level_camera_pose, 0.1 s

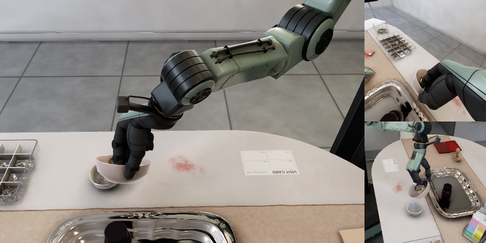R -112 541 436, -22 88 -42, -45 29 85, 8, tips 21 39 148, 31 70 148, 11 62 148, -14 52 68. Camera 674, 0 68 73, 100 0 0
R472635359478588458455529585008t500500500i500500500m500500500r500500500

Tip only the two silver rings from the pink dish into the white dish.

R480637360481593470450517585000t499521493i499495499m496486492r500499500
